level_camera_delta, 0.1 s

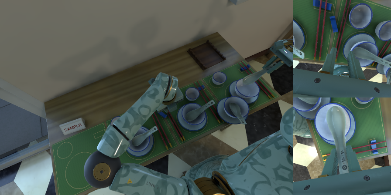R 521 626 437, -23 97 -11, -37 2 93, 20. L 47 623 253, 13 99 5, 90 -14 41, 26. Base. Camera 784, -8 89 44, 100 9 0

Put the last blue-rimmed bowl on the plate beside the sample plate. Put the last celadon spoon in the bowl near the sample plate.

R503515485499495498481 L445500484499500503500 B500500500
